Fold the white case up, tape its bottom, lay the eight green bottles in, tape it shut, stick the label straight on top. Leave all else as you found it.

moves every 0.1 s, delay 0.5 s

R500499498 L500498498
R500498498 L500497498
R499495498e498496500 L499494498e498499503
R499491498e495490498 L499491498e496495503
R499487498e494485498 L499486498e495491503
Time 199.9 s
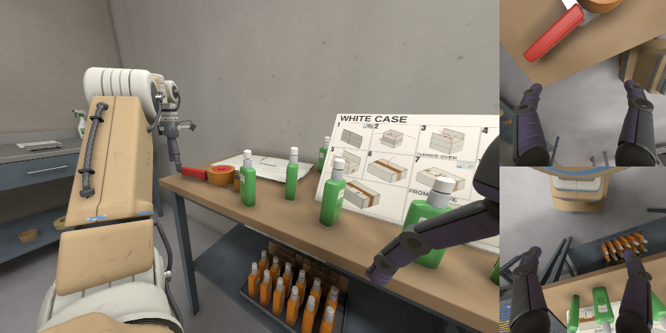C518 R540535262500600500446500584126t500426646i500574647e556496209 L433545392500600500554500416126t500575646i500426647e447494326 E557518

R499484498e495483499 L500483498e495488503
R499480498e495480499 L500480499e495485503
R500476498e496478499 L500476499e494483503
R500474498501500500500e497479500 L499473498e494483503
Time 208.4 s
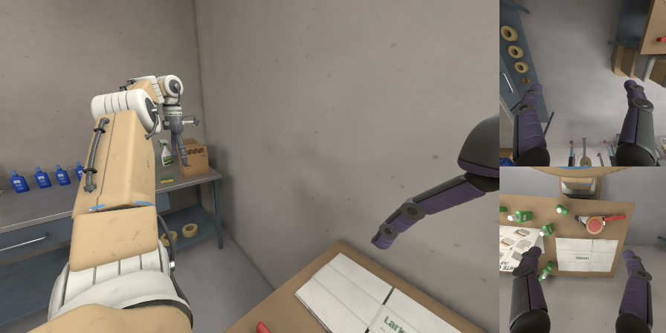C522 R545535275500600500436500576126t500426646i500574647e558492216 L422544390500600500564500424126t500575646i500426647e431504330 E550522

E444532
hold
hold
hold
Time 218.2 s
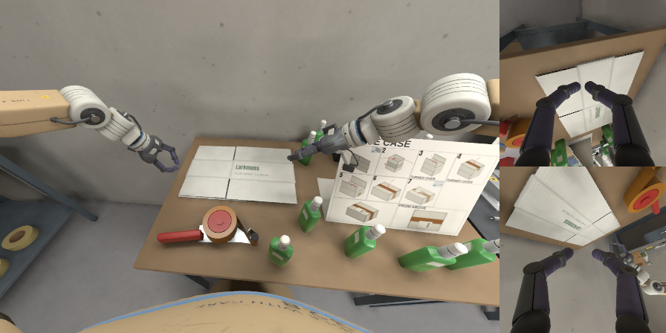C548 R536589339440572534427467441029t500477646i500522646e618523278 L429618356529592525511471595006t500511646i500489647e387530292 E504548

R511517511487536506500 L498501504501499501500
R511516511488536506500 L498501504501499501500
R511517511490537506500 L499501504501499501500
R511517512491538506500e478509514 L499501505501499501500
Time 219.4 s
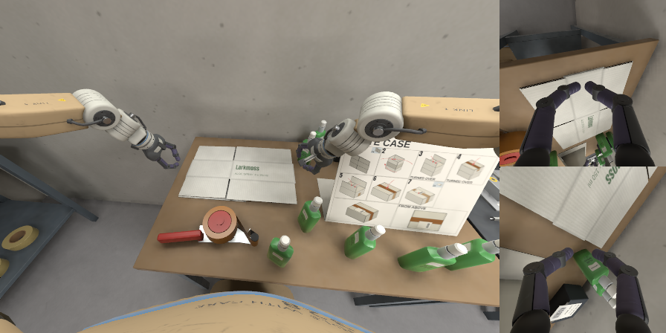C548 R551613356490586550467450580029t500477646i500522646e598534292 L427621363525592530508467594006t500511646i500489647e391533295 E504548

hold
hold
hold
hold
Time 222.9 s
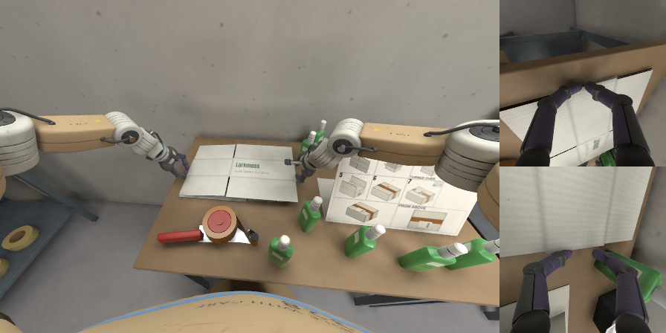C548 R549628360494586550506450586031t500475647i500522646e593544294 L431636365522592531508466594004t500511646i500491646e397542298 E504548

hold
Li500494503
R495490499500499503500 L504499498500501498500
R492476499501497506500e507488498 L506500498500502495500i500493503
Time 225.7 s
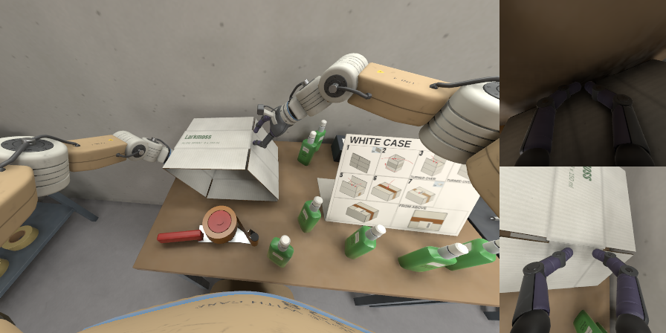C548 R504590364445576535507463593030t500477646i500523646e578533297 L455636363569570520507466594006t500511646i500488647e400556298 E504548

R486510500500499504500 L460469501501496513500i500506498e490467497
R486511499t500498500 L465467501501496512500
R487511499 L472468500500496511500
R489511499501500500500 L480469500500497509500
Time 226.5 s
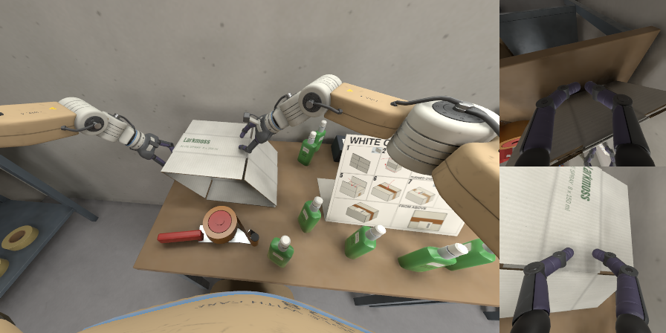C548 R493598365438571533507463593029t500477646i500523646e570540297 L423617366542586529507465593006t500511646i500489647e387534292 E504548

Rt500496502
hold
hold
hold
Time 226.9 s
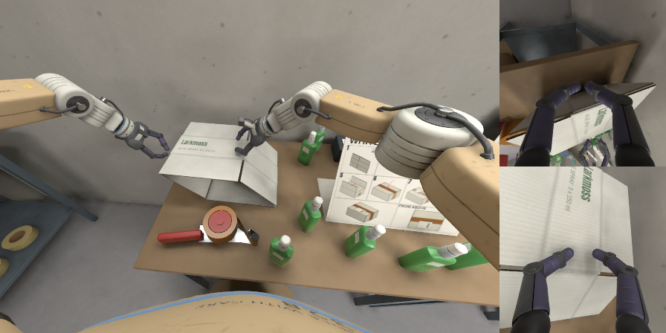C548 R490600366438571534507463592028t500478645i500523646e567541298 L419609366536589530507465594006t500511646i500489647e387528291 E504548

Rt500495502
hold
hold
hold
hold
Rt500494501
hold
hold
Rt500494502
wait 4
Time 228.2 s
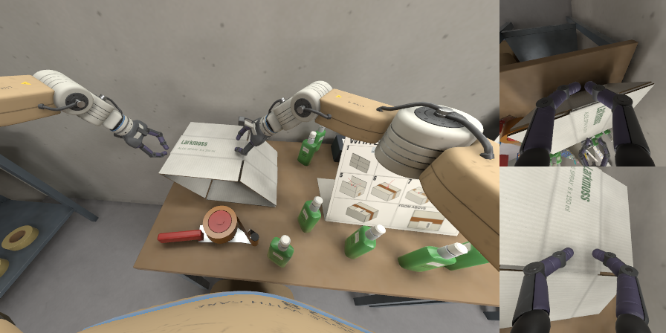C548 R490600366438571534507463592029t500477646i500523646e567541298 L418609366535589530508466594006t500511646i500489647e387528291 E504548

hold
Rt500494502
hold
R502499497
R504494497
R507484497t500494501 L501498498
R511472497t500497500
R515463496t500503499
R520462496500501498500t500505499
R518470496499501497500e506475498
R509484497e499486499
Re496496500
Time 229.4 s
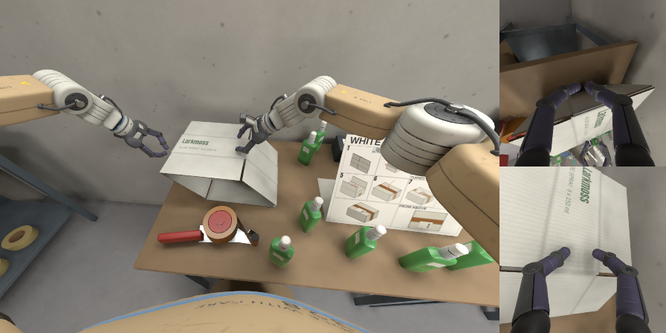C548 R492594365438571534507462592035t500471647i500523646e571538297 L419609366535589530508466594006t500511646i500489647e387528291 E504548

hold
hold
R513490497500501497500
R522483496500502495500
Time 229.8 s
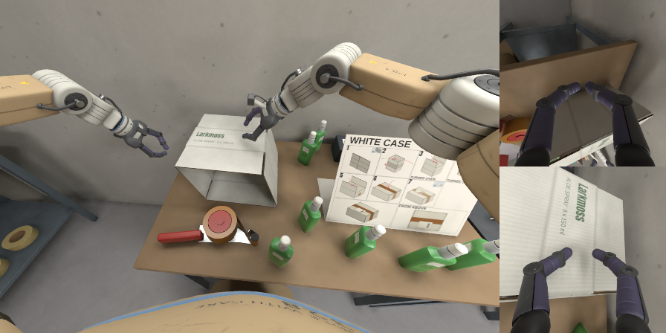C548 R498582365441573534507462592031t500476647i500523646e575529297 L418608366536589530508466594006t500511646i500489647e387528291 E504548

R517486496500502496500
hold
hold
hold
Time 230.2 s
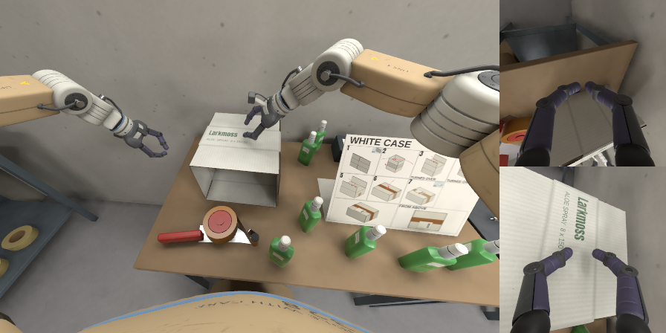C548 R500581365442574534507463593030t500476647i500523646e576528296 L419609366536589530508466594006t500511646i500489647e387528291 E504548

hold
hold
hold
hold
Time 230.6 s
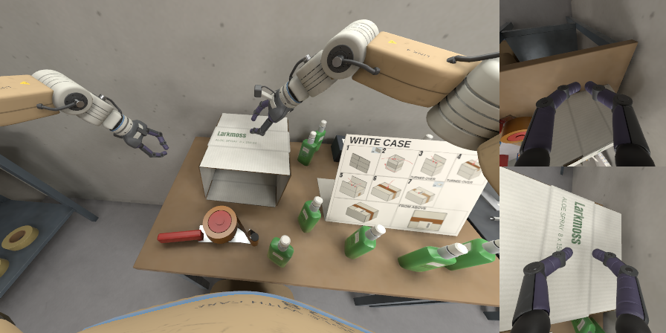C548 R504578364445576535507463592030t500476647i500523646e577525296 L418608366536589530508466594006t500511646i500489647e387528291 E504548

hold
hold
hold
hold
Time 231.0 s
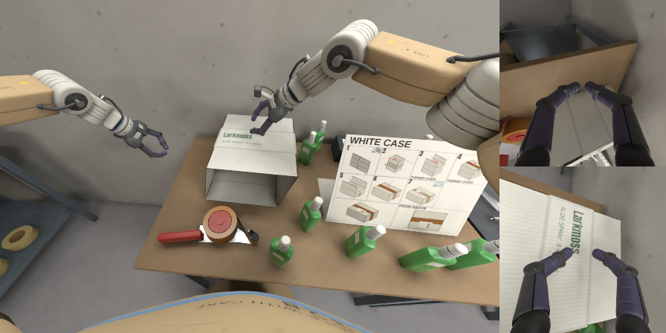C548 R504578364445576535507463592030t500476647i500523646e577525296 L418608366535589530508466594006t500511646i500489647e387528291 E504548

hold
hold
hold
hold
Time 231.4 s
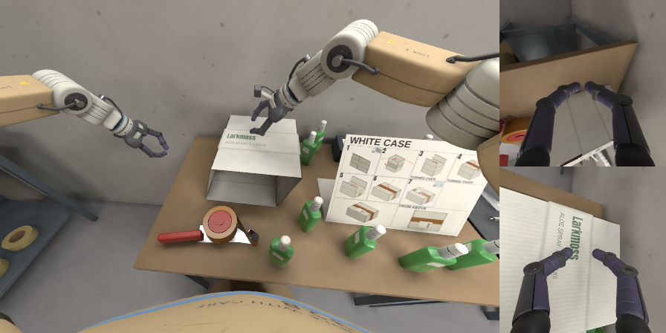C548 R504578364445576535507463592030t500476647i500523646e577525296 L418608366536589530508466594006t500511646i500489647e387528291 E504548

hold
hold
hold
hold
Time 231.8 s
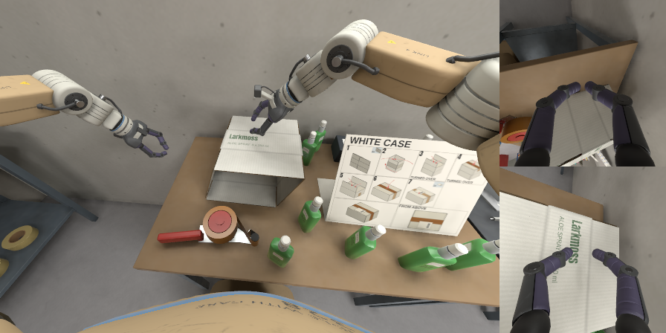C548 R504578364445576535507463592030t500476647i500523646e577525296 L418608366536589530508466594006t500511646i500489647e387528291 E504548

R506499489504495497500t500498499i500503500 L504495495500502501500t500508500i500492500
R510500480508488493500 L507493490500504502500t500515500i500485500
R512499476512481489500t500498500 L511490485500507503500
R510498477516475485500 L514488482500509504500
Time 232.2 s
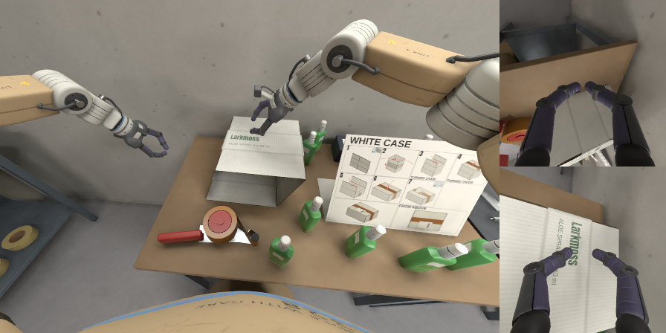C548 R504578364445576535507463592030t500476647i500523646e577525296 L418608366536589530508466594006t500511646i500489647e387528291 E504548

R509497478517472483500 L514486482501510505500e501493499
R508498479517471483500e503482495 L513486482501510505500t500501500
R508497480517471483500 L513487481500510505500
R507496480516471483500 L514487481500510505500
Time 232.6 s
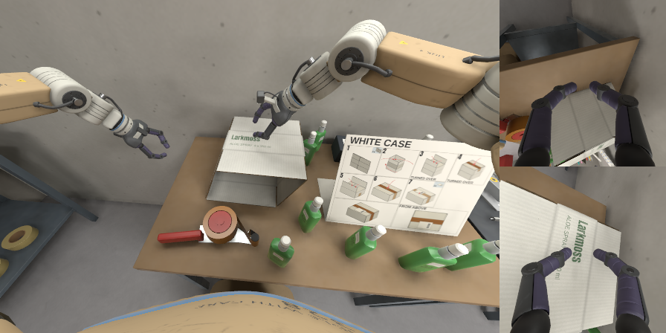C548 R507579358447577535490453588035t500474646i500525646e584524295 L421607363535590528513466593030t500524646i500478647e386525290 E504548

R508495479516471483500 L514487481500510505500
R508495479516470483500 L513487480501510505500
R507495479515471483500 L513487480501511505500
R507495478514471483500e498481492 L512487481501511506500
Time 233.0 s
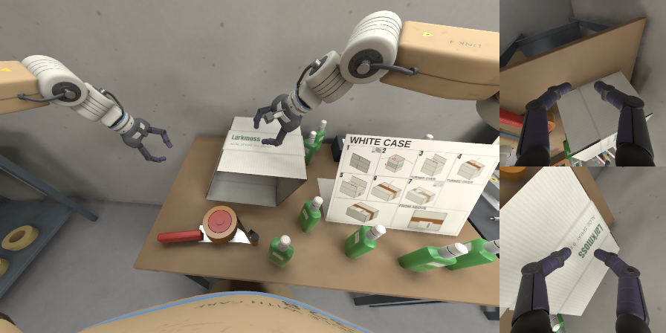C548 R510578350452581535445442560036t500474646i500526646e588517292 L426601356532592524529466590036t500526646i500474647e385521288 E504548

R507495478514470483500e498480491 L513488481501511506500
R508495479514470483500 L513488481501511507500
R508495479514469482500 L514488480502512507500
R508495480513470482500 L514488480502512507500
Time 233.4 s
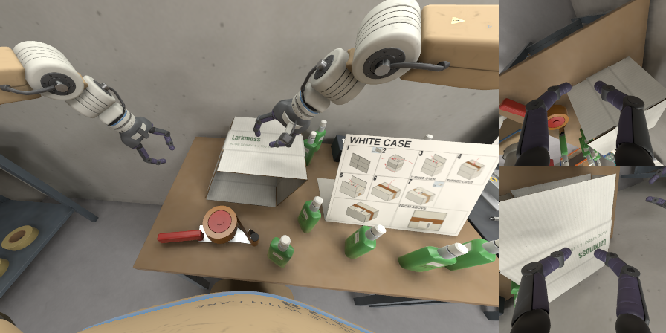C548 R513576342458584535415450515036t500474646i500526646e589510289 L431597348528593521545467583036t500527646i500474647e385517286 E504548

R508495480513469482500 L514489480502512507500
R507496481512469483500 L514489482503512508500
R507497483511469483500e495485491 L515491483503512508500
R507498484511469482500 L515491483503512508500
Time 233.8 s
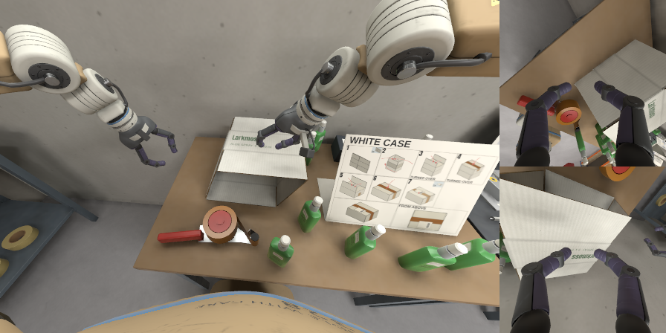C548 R516575334464586535409475468036t500474646i500526646e590502285 L436592341522595519560471574036t500527646i500474647e386512285 E504548

R507498484511469482500 L514492484503511507500
R508499484511468482500 L514493484503511508500
R509499485510468482500 L515495485503512508500
R510500485509468482500 L516495486503512508500
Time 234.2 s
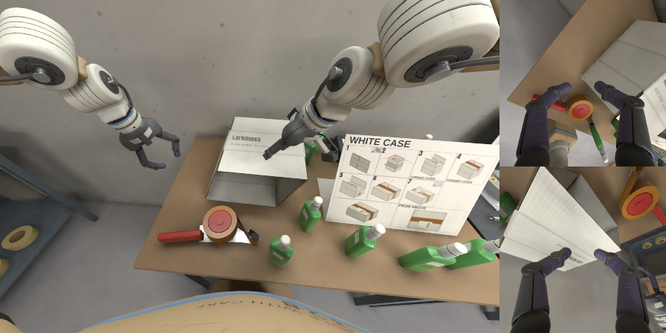C548 R519574327470588536430505428036t500474646i500526646e589495281 L441588333515597520575475561036t500527646i500474647e390507286 E504548

R510502486509469482500e494490492 L516496488504511507500
R509504487509468481500 L516498489504512508500
R510505489508468481500 L515499490504512508500
R511506490507469482500 L516500491504511507500e526490504
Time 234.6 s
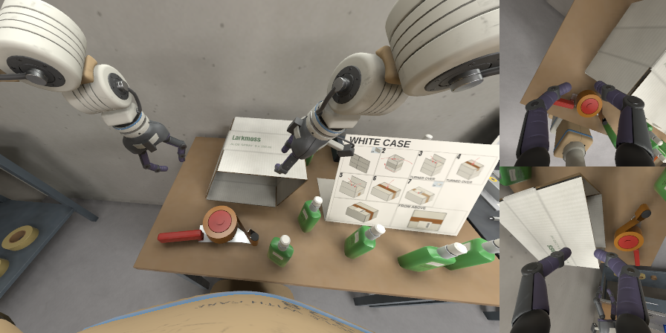C548 R522574321476589538474532409036t500474646i500526646e587490278 L447586328508597523587482546036t500527646i500474647e396502287 E504548

R511507491507469482500 L517501492504511507500
R511509492507468481500 L518502493505511508500
R511510494506468481500 L518503495505511508500e532494504
R511511496506469482500 L518504496505511507500e532495503
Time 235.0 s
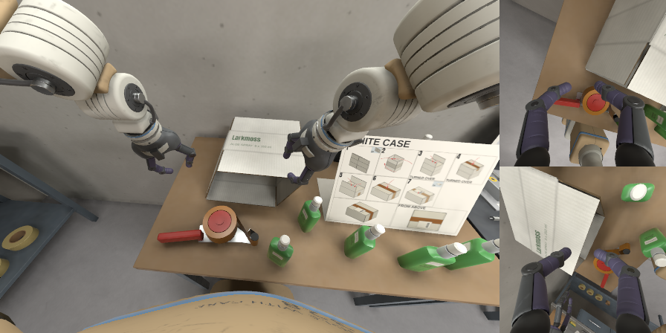C548 R526576316482590540527543414036t500474646i500526646e585487275 L453586324501596528595490530036t500527646i500474647e405498289 E504548

R512513497506468481500 L519506497505511507500e533498504
R514516497505467480500 L520508498505512507500e534502505
R515519499504468480500 L520509500504511507500
R515521501504468481500e496509510 L520509501505511507500
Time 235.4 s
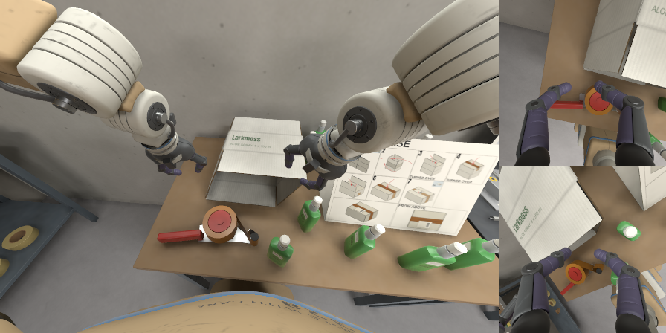C548 R531580313488590542572537441036t500474646i500526646e583486274 L460587321495594535599500514036t500527646i500474647e418494291 E504548

R513518502504473485500 L517508501504509506500
R510513501503481489500 L512506500503507504500
R505507500501489493500 L506503500502504502500
R501502499
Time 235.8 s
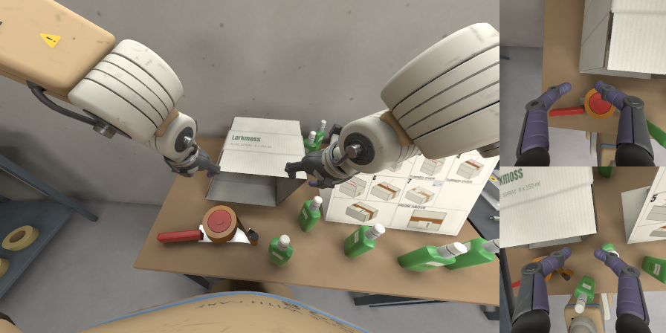C548 R536587313493590543597515484036t500474646i500526646e581487277 L468590321492591542599510498036t500527646i500474647e432494292 E504548

hold
hold
hold
hold
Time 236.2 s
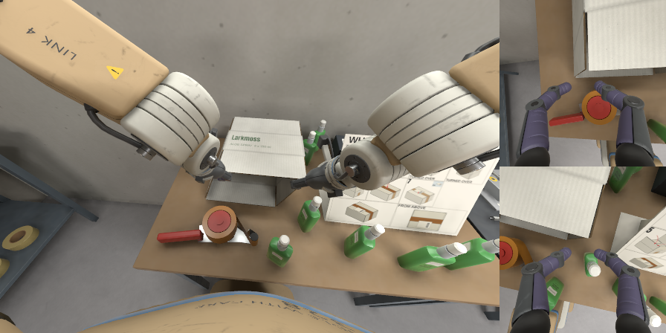C548 R540593314495589545599498514036t500474646i500526646e580490279 L473593322490588547598517488036t500527646i500474647e441496293 E504548

L499499499
R499499499 L498499499
hold
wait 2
R497516506500500501500 L497516507500500501500
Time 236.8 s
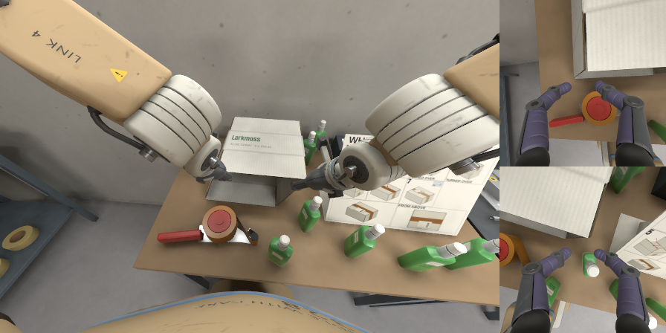C548 R541593314495589545599498514036t500474646i500526646e580491279 L473593322491588547598517488036t500527646i500474647e441496293 E504548

R494533514 L494533514500500502500
R491538518500503501500 L491539518
R490533518501506501500e488537523 L490533518
R491526515501510501500e487533518 L490525516501500500500
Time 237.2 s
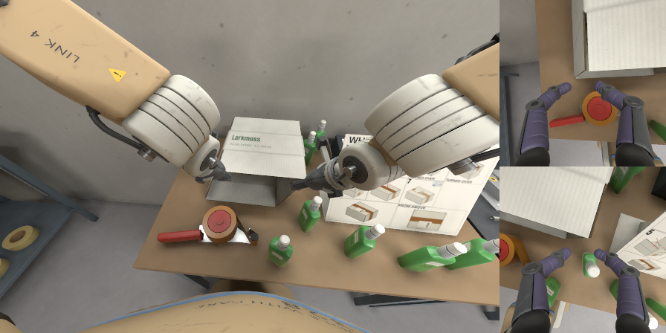C548 R540593314495589545599498514036t500474646i500526646e580491280 L473593322491588547598517488036t500527646i500474647e441496293 E504548

R494520512501512500500 L492520513
R496513510501511500500 L495514510
R498508507500509500500 L497508507
R500503504 L499503504
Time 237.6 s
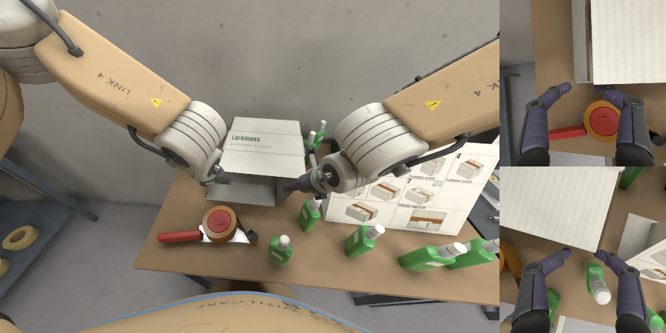C548 R537607321496589545599499510036t500474646i500526646e576504289 L470608329489588546598519488036t500527646i500474647e441507299 E504548

hold
R500499498
hold
Rt500506500i500495500 Lt500495500i500505500
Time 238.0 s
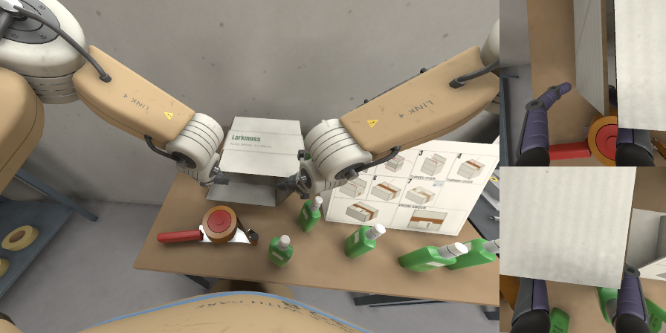C548 R536614326503589545600499495036t500474646i500526646e570511293 L468614335488588547598519489036t500527646i500474647e440513302 E504548

R500499499
Rt500506500i500495500 Lt500495500i500505500
Rt500506500i500495500 Lt500495500i500505500
Rt500505500i500495500 Lt500495500i500505500
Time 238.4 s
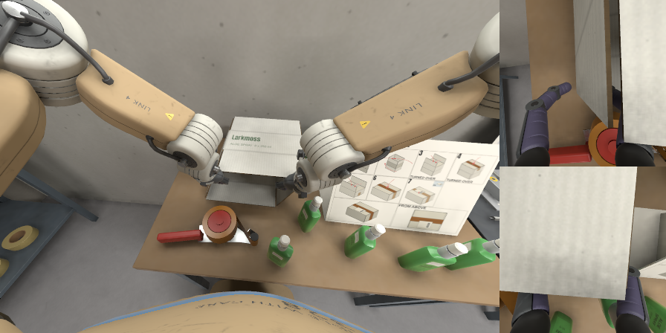C548 R536615326503589545600499494036t500474646i500526646e569512293 L467615335489588547598519488036t500527646i500474647e440513302 E504548

Rt500506500i500495500 Lt500495500i500505500
Rt500506500i500495500 Lt500495500i500505500
Rt500505500i500495500 Lt500495500i500505500
Rt500506500i500495500 Lt500495500i500505500
